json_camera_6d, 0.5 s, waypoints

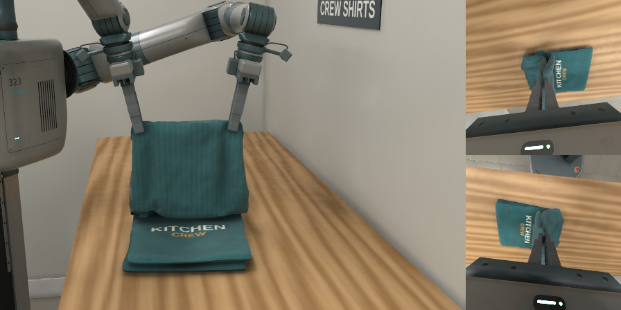R -228 -68 1386, 19 93 33, -11 -31 94, 7. L 0 -74 1411, -22 93 28, 11 31 -94, 7. Base. Camera 564, 0 -97 -26
{"right": {"position": [-0.228, -0.068, 1.386], "rotation": [-0.976, 0.214, -0.045, -0.112, -0.312, 0.943], "gripper": 0.007}, "left": {"position": [0.000, -0.074, 1.411], "rotation": [0.968, 0.180, 0.176, 0.113, 0.315, -0.942], "gripper": 0.007}, "base": [0.000, 0.000, 0.000]}

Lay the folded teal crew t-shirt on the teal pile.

{"right": {"position": [-0.211, 0.096, 1.273], "rotation": [-0.981, 0.195, -0.017, -0.105, -0.447, 0.888], "gripper": 0.006}, "left": {"position": [0.015, 0.090, 1.299], "rotation": [0.963, 0.174, 0.205, 0.107, 0.449, -0.887], "gripper": 0.007}, "base": [0.000, 0.000, 0.000]}
